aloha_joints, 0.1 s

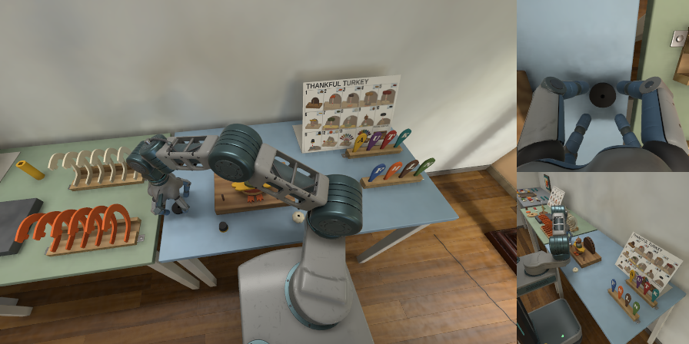R joints 21 -88 57 61 0 62 21, 416 409 39, 0 0 -100, 70 71 0, 70, tips 0 -44 157, 44 0 157, 0 45 157, -44 0 157. Torso joints 579. Base. Head -7 54. Camera 12 154 741, 58 -8 -81, -13 -99 0
[0.365, -1.531, 0.998, 1.059, 0.002, 1.088, 0.374, 0.44, 0.000, -0.044, 0.157, 0.044, 0.000, 0.157, 0.000, 0.045, 0.157, -0.044, 0.000, 0.157, 0.579, 0.000, 0.000, 0.000, -0.130, 0.945]

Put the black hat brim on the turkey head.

[0.367, -1.535, 1.014, 1.066, 0.002, 1.066, 0.367, 0.44, 0.000, -0.044, 0.157, 0.045, 0.000, 0.157, 0.000, 0.045, 0.157, -0.045, 0.000, 0.157, 0.579, 0.000, 0.000, 0.000, -0.130, 0.945]
